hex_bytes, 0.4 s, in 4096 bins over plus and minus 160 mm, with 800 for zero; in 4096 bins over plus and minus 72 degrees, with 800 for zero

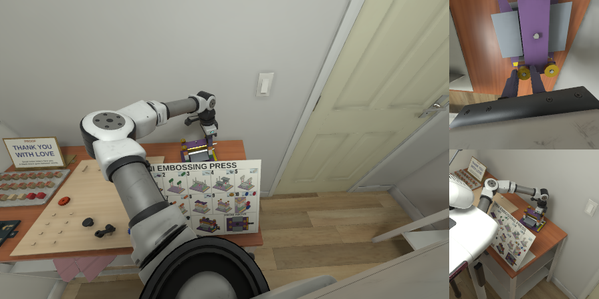R -78 525 561, -1 100 1, -40 -1 92, 24. Base. Head -15 46. Camera 654, 0 72 69, 100 0 0

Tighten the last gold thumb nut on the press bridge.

8008018008067F9BBAFFE800800800800800
